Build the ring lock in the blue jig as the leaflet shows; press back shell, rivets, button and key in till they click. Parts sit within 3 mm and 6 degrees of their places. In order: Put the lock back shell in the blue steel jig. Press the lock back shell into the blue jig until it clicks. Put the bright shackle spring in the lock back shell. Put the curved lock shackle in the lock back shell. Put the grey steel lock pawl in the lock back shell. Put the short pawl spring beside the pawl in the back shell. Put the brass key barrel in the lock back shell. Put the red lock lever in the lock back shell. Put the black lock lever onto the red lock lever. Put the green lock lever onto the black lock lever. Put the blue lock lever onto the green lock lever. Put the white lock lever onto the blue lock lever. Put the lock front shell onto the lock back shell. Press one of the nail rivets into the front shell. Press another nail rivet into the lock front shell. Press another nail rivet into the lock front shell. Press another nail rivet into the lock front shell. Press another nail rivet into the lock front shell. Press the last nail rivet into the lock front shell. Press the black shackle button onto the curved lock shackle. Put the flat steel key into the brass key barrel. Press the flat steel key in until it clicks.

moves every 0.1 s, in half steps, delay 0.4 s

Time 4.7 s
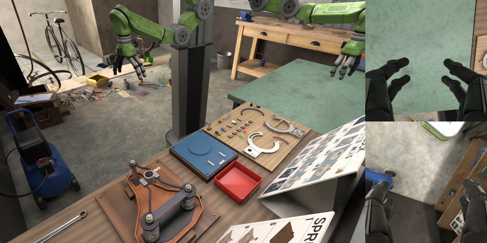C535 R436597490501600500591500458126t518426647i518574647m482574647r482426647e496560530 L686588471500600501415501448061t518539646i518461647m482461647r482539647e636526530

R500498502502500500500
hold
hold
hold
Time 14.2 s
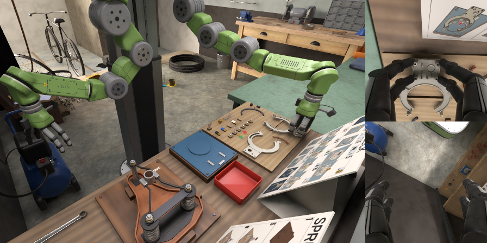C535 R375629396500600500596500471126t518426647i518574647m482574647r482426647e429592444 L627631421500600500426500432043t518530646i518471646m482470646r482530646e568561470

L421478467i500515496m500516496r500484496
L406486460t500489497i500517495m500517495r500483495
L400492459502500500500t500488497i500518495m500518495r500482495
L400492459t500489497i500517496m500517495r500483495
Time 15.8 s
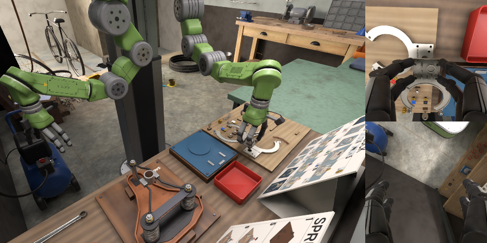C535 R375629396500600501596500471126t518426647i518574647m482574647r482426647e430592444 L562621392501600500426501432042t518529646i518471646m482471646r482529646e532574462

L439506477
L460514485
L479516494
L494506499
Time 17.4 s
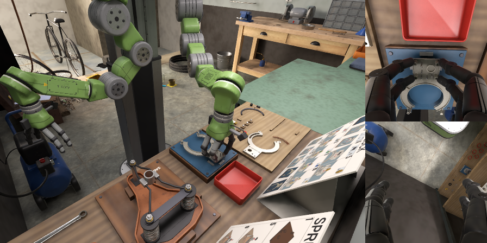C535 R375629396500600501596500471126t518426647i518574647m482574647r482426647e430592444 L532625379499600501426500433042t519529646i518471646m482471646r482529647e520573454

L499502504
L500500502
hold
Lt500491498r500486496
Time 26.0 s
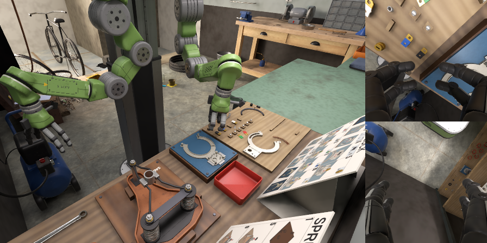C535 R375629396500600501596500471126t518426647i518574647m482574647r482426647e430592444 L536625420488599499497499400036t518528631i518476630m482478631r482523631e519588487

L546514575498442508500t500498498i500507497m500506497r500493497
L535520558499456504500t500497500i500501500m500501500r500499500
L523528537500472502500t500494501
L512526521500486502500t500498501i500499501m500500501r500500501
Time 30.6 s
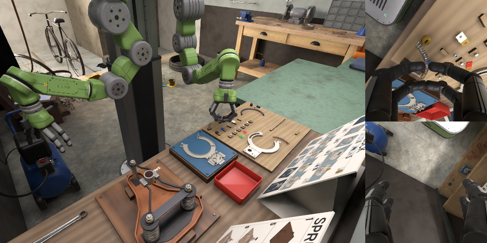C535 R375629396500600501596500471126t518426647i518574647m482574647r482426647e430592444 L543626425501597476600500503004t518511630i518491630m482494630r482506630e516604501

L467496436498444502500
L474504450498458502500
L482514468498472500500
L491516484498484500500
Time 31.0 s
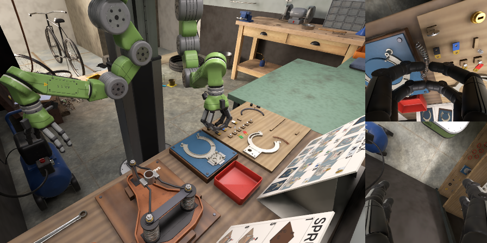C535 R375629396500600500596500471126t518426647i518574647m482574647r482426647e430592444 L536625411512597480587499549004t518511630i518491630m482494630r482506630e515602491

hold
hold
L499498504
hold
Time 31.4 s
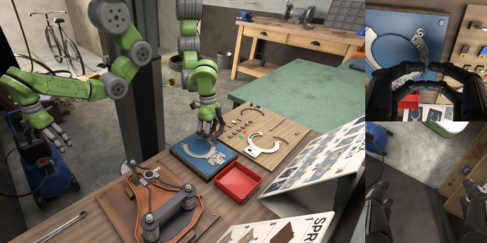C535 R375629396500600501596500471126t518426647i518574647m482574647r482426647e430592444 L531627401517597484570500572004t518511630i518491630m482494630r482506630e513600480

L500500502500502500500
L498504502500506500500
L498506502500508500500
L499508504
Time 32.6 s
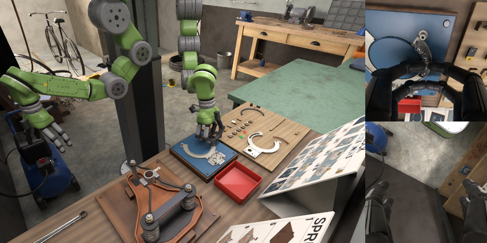C535 R375629396500600501596500471126t518426647i518574647m482574647r482426647e430592444 L530630401517597483572500570004t518511630i518491630m482494630r482506630e512601481

L502480502
hold
hold
hold
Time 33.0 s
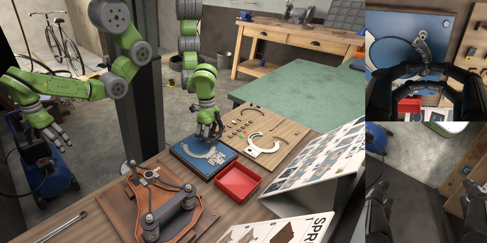C535 R375629396500600501596500471126t518426647i518574647m482574647r482426647e430592444 L530629401517597483572500570004t518511630i518491630m482494630r482506630e513601481

L502502502
L502504502
L502506502500498500500
L502508502
L501510504
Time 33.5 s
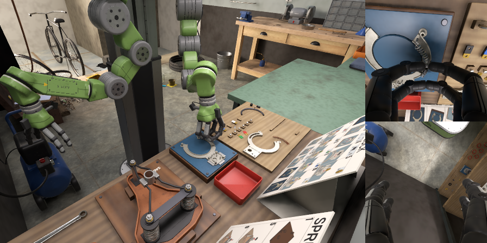C535 R375629396500600501596500471126t518426647i518574647m482574647r482426647e430592444 L530627401517597483572500570004t518511630i518491630m482494630r482506630e513600480

L499508504
L500506502
L500504502
hold
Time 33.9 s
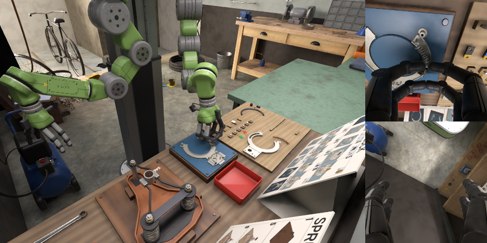C535 R375629396500600501596500471126t518426647i518574647m482574647r482426647e430592444 L531629401517597483571500570004t518511630i518491630m482494630r482506630e513600481

hold
L500496502
L500490502
L500484502
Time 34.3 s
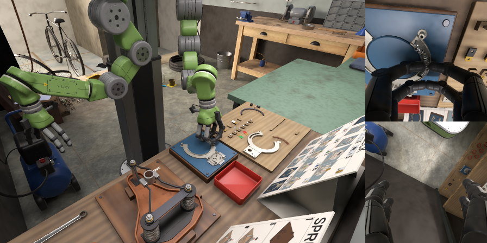C535 R375629396500600500596500471126t518426647i518574647m482574647r482426647e430592444 L531630401517597483571500570004t518511630i518491630m482494630r482506630e513601481

L500482502
L499488504
hold
hold
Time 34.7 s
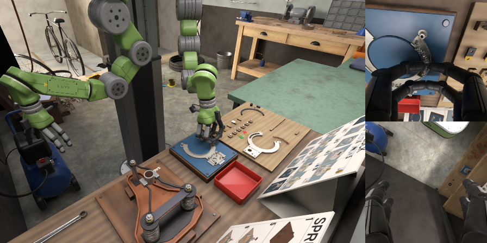C535 R375629396500600501596500471126t518426647i518574647m482574647r482426647e430592444 L531629401517597483571500570004t518511630i518491630m482494630r482506630e513601481

hold
L502500498497506504500
L502502498494510507500
L502504500
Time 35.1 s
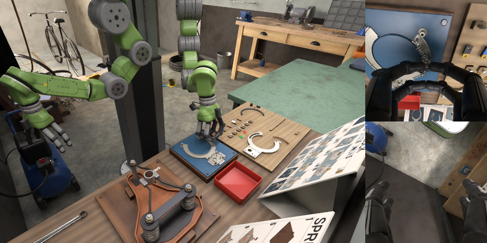C535 R375629396500600501596500471126t518426647i518574647m482574647r482426647e430592444 L531627401517597483571500570004t518511630i518491630m482494630r482506630e513600480

L502506502498502502500
L500508502500502502500
L500508502
L500506502
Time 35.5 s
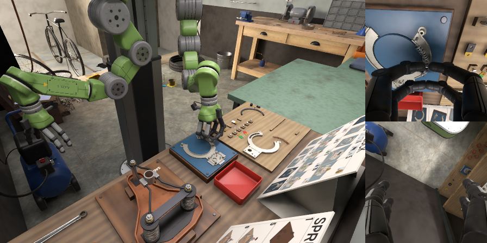C535 R375629396500600501596500471126t518426647i518574647m482574647r482426647e430592444 L531627400513597480574503567004t518511630i518491630m482494630r482506630e513600481

L502506502
L502504502
L500504502
hold
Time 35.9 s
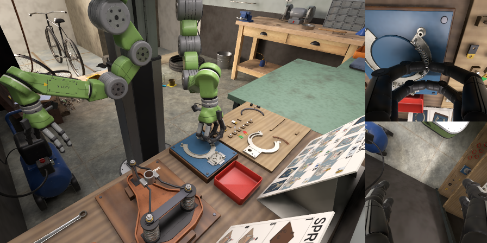C535 R375629396500600501596500471126t518426647i518574647m482574647r482426647e430592444 L531629400512597480575504567004t518511630i518491630m482494630r482506630e514601482

L499500504
hold
hold
L502498500500506500500
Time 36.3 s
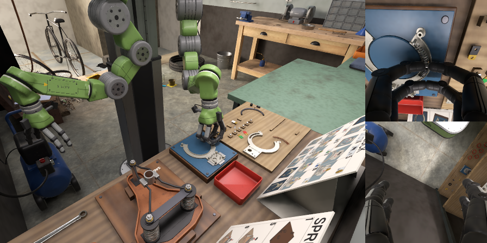C535 R375629396500600501596500471126t518426647i518574647m482574647r482426647e430592444 L531631400512597480575504567004t518511630i518491630m482494630r482506630e514601482

L502498498500512500500
hold
hold
L500500502
hold
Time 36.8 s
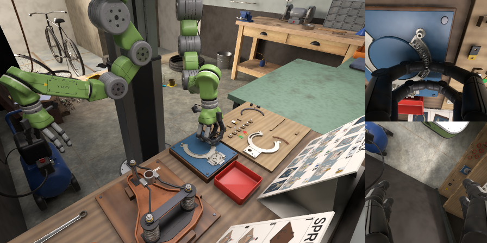C535 R375629396500600501596500471126t518426647i518574647m482574647r482426647e430592444 L531631400512597480577504564004t518511630i518491630m482494630r482506630e514601482

Lt500497499i500504498m500503499r500497499
Lt500499500i500501500m500501500r500499500
Lt500501500i500499500m500499500r500501500
Lt500502500i500499500r500501500
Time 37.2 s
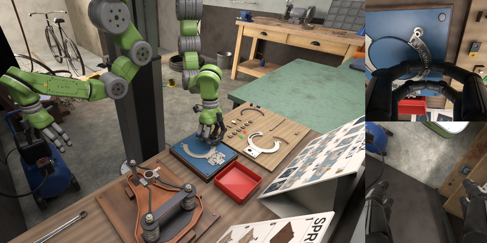C535 R375629396500600501596500471126t518426647i518574647m482574647r482426647e430592444 L531631400511597480578504563004t518511630i518491630m482494630r482506630e514601482

Li500498499m500498499r500502499
Lt500503500i500498500m500497500r500503500
Lt500503500i500497500
Li500498500m500498500r500502500
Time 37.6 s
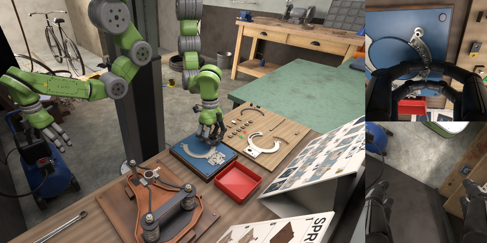C535 R375629396500600501596500471126t518426647i518574647m482574647r482426647e430592444 L531631399511597480578504563005t518511631i518490631m482493630r482507630e514601482

L501496504t500500499m500497500r500503500
L505482507t500499500m500497500r500503500
L512470513500502500500t500498500
L532472533502502502500
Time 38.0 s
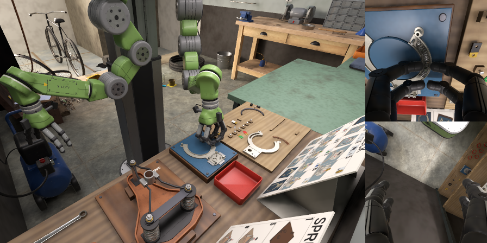C535 R375629396500600501596500471126t518426647i518574647m482574647r482426647e430592444 L531631399511597480578504563010t518514630i518488631m482491630r482510630e514601482

L556484555504502503500
L571494568505504503500m500499500
L578500576507506504500
L580502578507506504500
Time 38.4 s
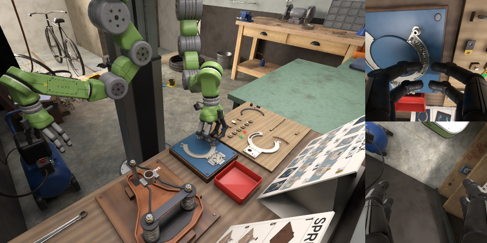C535 R375629396500600501596500471126t518426647i518574647m482574647r482426647e430592444 L532627401511597480578504562011t518514630i518487631m482488630r482512630e514601482

L580502576510504502500
L582502577510504502500
L580502576509506504500
L580502578509506504500
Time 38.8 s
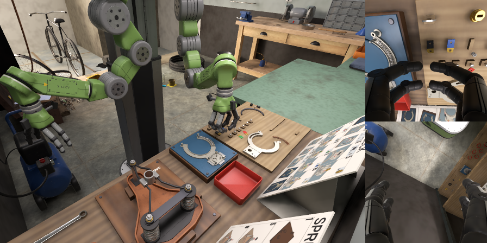C535 R375629396500600501596500471126t518426647i518574647m482574647r482426647e430592444 L546625414508598482580504560010t518513630i518487631m482487630r482513630e519601489

L580502578510506502500
L580502578510506502500
L580502576510506502500
L580502576508504502500
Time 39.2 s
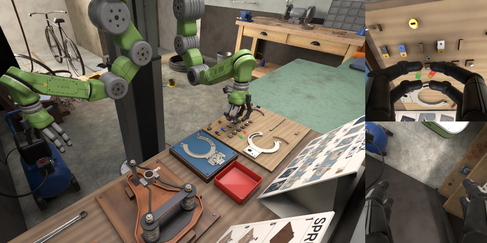C535 R375629396500600501596500471126t518426647i518574647m482574647r482426647e430592444 L564626431504599488582503557010t518513630i518487631m482487630r482513630e524600495

L577502573508504500500
L568506565508504500500
L556510555
L539518539504502499500
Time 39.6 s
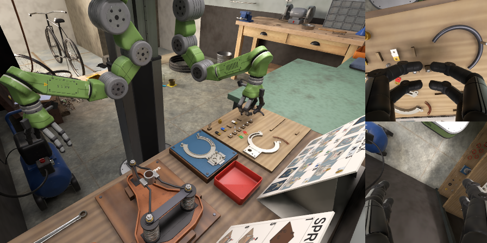C535 R375629396500600500596500471126t518426647i518574647m482574647r482426647e430592444 L581627447501600494585502553010t518513630i518487631m482487630r482513630e529595499

L522524523
L508516510
L501504504
hold
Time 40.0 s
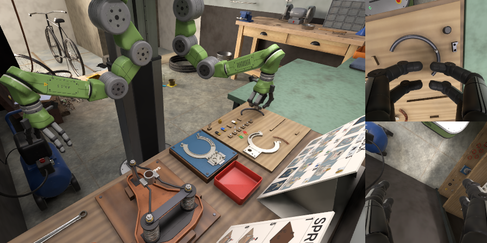C535 R375629396500600500596500471126t518426647i518574647m482574647r482426647e430592444 L597628461500600499586501551010t518513630i518487631m482487630r482513630e536593501

hold
hold
hold
hold
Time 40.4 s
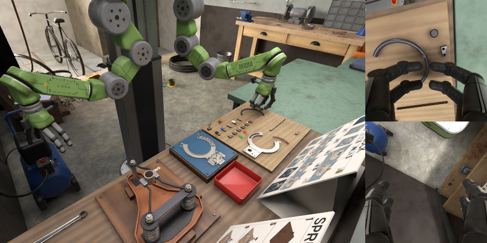C535 R375629396500600500596500471126t518426647i518574647m482574647r482426647e430592444 L600632464500600500587500550010t518513630i518487631m482487630r482513630e537594501

hold
L498498500
hold
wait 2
L501504504t500504500i500496500m500496500r500505500
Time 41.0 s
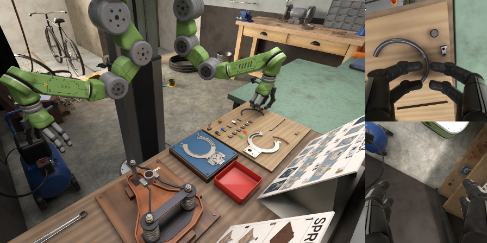C535 R375629396500600500596500471126t518426647i518574647m482574647r482426647e430592444 L600632464500600500587500550010t518513630i518487631m482487630r482513630e537594501

L501506504500502502500
L499504504
L500502502
L500506502
L498510502e497502504
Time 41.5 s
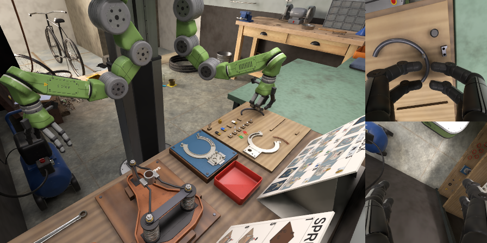C535 R375629396500600500596500471126t518426647i518574647m482574647r482426647e430592444 L600632464500600500587500550014t518515630i518485631m482485630r482515630e537595501

L498512502e495502503
L500512502e497504504
L500512502e495506503
L500512502
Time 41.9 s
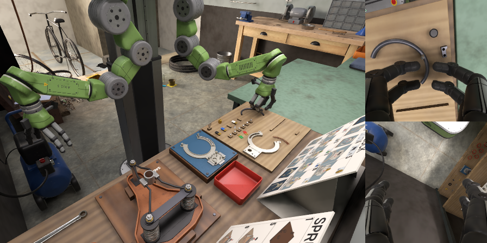C535 R375629396500600501596500471126t518426647i518574647m482574647r482426647e430592444 L600634464499600500587501549018t518517630i518483631m482483630r482518630e537595501

L498510502
L500506502
hold
hold
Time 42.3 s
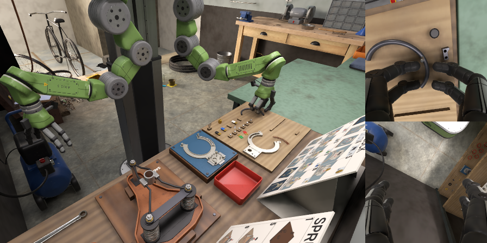C535 R375629396500600500596500471126t518426647i518574647m482574647r482426647e430592444 L600637464499600500587501549018t518517630i518483631m482483630r482518630e536596502

hold
Lt500494500i500505500m500505500r500496500
hold
Li500505500r500496500
Lt500497500i500505500m500505500r500495500
Lt500498500i500505500m500505500
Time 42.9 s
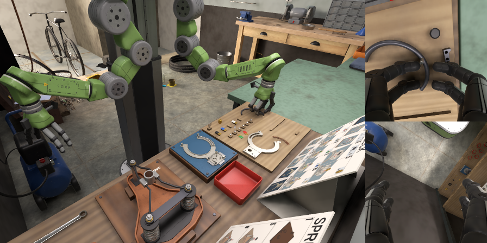C535 R375629396500600500596500471126t518426647i518574647m482574647r482426647e430592444 L600638465499600500587500549018t518517630i518483631m482483630r482518630e536596502

Lt500502500i500500499r500496500
Li500499499m500499500r500495500
Lt500495496i500510494m500509494r500492495
Lt500488493i500519489m500517488r500483489
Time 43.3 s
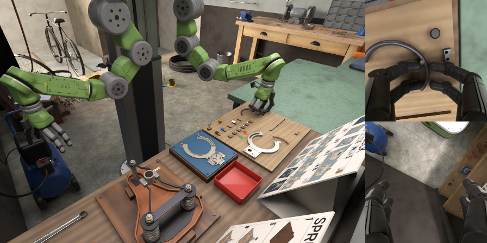C535 R375629396500600500596500471126t518426647i518574647m482574647r482426647e430592444 L600638464499600500587501549007t518511631i518488631m482488631r482513630e536596502

Lt500484489i500525482m500525481r500477482
Lt500485490i500524483m500524482
hold
L496490499498502500500
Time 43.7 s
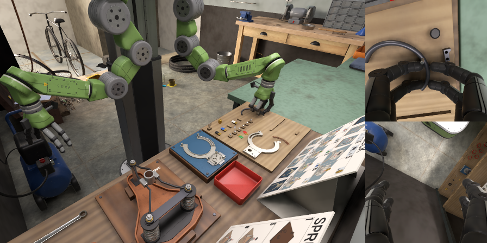C535 R375629396500600500596500471126t518426647i518574647m482574647r482426647e430592444 L600638465499600500587500549008t518512630i518488630m482489631r482511631e536596502

L495476497498506500500
L481468486500518498500i500525481
L456470466500532500500
L437478452500548500500
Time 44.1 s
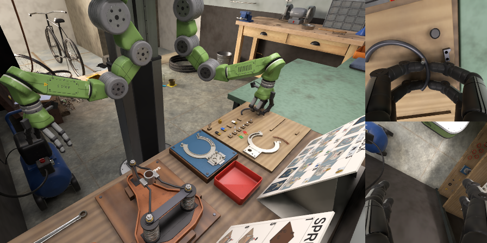C535 R375629396500600500596500471126t518426647i518574647m482574647r482426647e430592444 L600638464499600500587501549006t518511630i518489631m482489630r482511631e536596502

L426486442500560500500
L423492439500566500500
L423494439500570502500
L426494442500574502500
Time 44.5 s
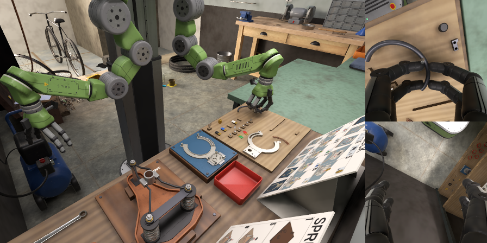C535 R375629396500600500596500471126t518426647i518574647m482574647r482426647e430592444 L593632459500600500595500532006t518511630i518489631m482489631r482511631e534594501

L430492444500574502500
L432492447500574502500
L433494449500574502500
L435494450500572502500
